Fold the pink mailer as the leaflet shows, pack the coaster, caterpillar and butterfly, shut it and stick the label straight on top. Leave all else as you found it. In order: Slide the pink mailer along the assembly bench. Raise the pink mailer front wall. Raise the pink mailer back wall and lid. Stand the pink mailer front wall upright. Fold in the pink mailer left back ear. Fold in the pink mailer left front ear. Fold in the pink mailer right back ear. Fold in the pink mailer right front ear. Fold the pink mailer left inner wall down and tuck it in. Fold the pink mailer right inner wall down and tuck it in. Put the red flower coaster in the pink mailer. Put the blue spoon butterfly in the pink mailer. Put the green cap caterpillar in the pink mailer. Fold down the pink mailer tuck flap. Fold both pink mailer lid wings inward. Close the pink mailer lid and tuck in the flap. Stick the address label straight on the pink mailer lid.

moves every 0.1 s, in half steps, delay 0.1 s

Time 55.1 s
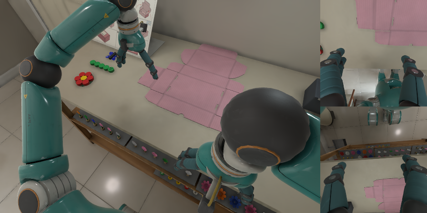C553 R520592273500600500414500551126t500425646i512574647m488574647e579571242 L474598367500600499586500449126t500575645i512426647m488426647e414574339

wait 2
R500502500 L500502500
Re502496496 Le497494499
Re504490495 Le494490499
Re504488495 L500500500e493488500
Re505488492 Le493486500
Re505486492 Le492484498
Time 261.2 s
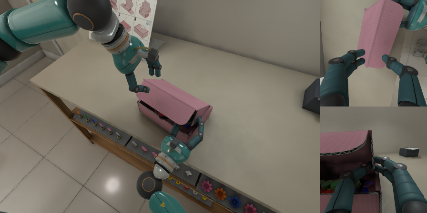C553 R522613322562488577578501437000t500493644i512507646m488508645e529626215 L490585337531594514454527416039t500528646i512473646m488472646e398553345

L583522440499520536500
L564534458500514523500
L546542479500508512500e559504466
L532546494
L523540500
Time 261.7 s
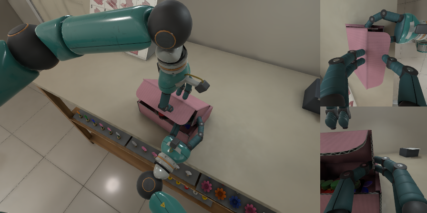C553 R522614322562488577578501437000t500493644i512507646m488508645e529626215 L507594325508599510437513423039t500528646i512473646m488472646e429550332

L510524501
hold
Lt500501500m500500501
Ri500477487m500492497
Rt500515492i500485492m500494498
Rt500504499i500496499m500499500
Rt500499500i500501500m500501500
Rt500498500i500502500m500502500 Li500499501
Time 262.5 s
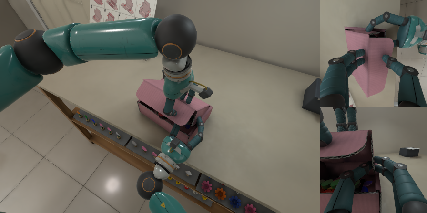C553 R522614322562488577578501437000t500492645i512507646m488509645e529627215 L509597325509599511438514423040t500529646i512472646m488472647e431552331

Rt500497500i500503500m500503500
Rt500494500i500506500m500506500
Rt500484500i500516500m500515501
Rt500479500i500520500m500521501 Li500501500m500501500
Rm500516501
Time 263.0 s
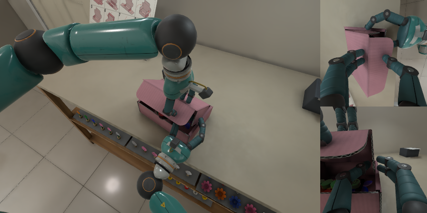C553 R522614322562488578578500438019t500481645i512517646m488518646e529626215 L509598325509599510438514423041t500529646i512471647m488472647e431552331

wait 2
Li500501499m500501499
hold
Li500501499
R492500491
R467500462e461532460
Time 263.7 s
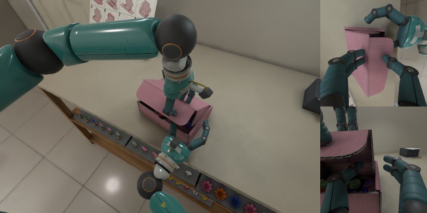C553 R522614322562488578578500438045t500468645i512530646m488531647e529626215 L509598325509599510438514423040t500529646i512472646m488472646e431552331

R456496436498498501500e439550427 Lt500499500i500501500
R482490429494492509500e459536408
R519486436487484517500e497508401
R558482445481474523500e551466403 Li500502500
R579480456479468527500e602418411 Lm500500501
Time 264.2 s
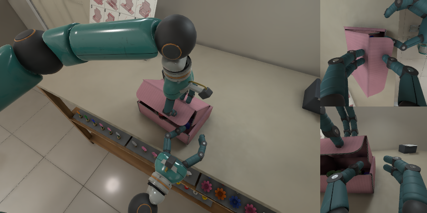C553 R518612307558497582582503442045t500468645i512530646m488531647e521633196 L509598325509599510438514423040t500529646i512472646m488472646e431552331

R573480478477468531500e622386439 Lt500500499
R561484500475468532500e615366462
R550488523473466533500e600360487 Lm500501500
R540490539473466536500e585358511
R532490544473470533500 Lt500500501
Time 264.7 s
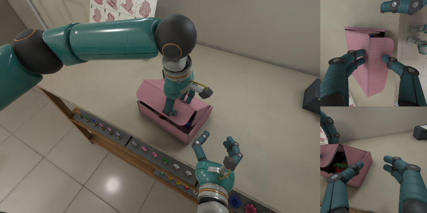C553 R536608304527528592593518468045t500468645i512531646m488531647e550603182 L509598325509599510438514423040t500529645i512472646m488472647e431552331

R527492540477474528500
R525494536481476526500
R524494535482478525500
R524492532483480522500
R521494530485482521500e506478541 Li500501501
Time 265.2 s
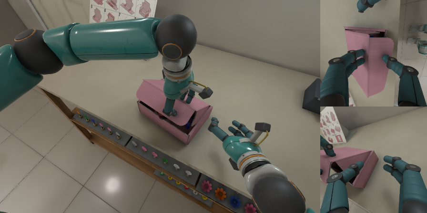C553 R543606316491549587591539488045t500468645i512531646m488531647e562572192 L509598325509599510438514423040t500529646i512473646m488472647e431552331

R519494531487482520500e500516542
R515498543483478522500e494546570
R513498560479472527500e486550603 Li500501500
R499508574480470529500e476538625
R483516583484476524500
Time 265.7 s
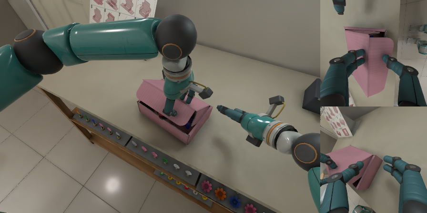C553 R547605326466557575584555497045t500468645i512531646m488531647e561579207 L509598325509599511438514423040t500529646i512472647m488472647e431552331

R465530585487482517500
R456536586490488514500 Li500500499
R455538568494492509500 Lt500500499
R460536541495496503500
R468534517
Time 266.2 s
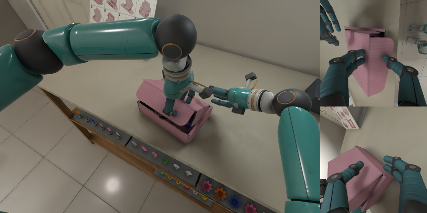C553 R536612347444557560573568505045t500468645i512531646m488531647e549584239 L509598325509599510438514423040t500529646i512472647m488472647e431552331

R473532505
R479524501
R491510501
hold
hold
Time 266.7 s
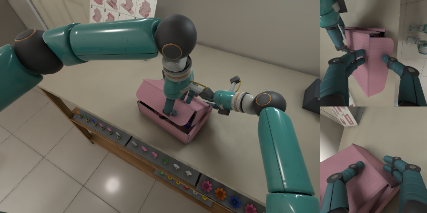C553 R529619350444557559573568504045t500468645i512531646m488531647e547587241 L509598325509599510438514423040t500529645i512472646m488472647e431552331

L500504500513502490500m500501499
L501508502525502480500
L504514507527502479500t500500501
L510520513520502483500m500499501
L512522516507500493500m500499501
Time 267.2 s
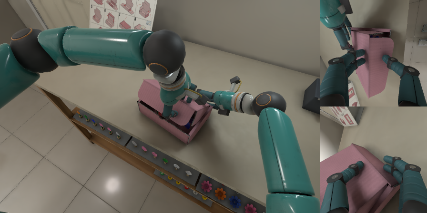C553 R529619350444557559573568504045t500468645i512531646m488531647e547587241 L510599326520595524439531427039t500529645i512472646m488473646e427553334

L512522516498500501500
L509516511
L504508507498500501500
hold
hold
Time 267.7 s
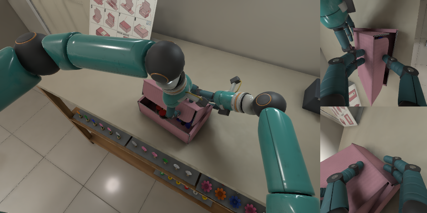C553 R530619350444557559573568504045t500468645i512531646m488531647e547587241 L512603329522594526440534428040t500529646i512472646m488472647e428555334

L501508502502500499500
L498516501505500497500
Rm500501500 L495526496514500492500
L490532492519500486500
L489532490518500484500t500499500i500500501
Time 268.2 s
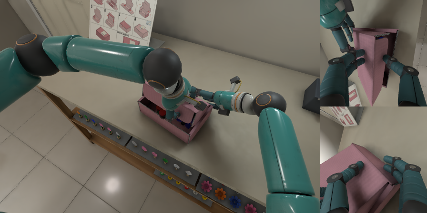C553 R530619350444557559573568504045t500468645i512531646m488531647e547587241 L511605328525592530441540430040t500529646i512472646m488472647e426557334

L491530489517500485500
L492528491514500489500
L490524492507500493500e493508504
L489516490495500503500
L488506488485500514500m500503499
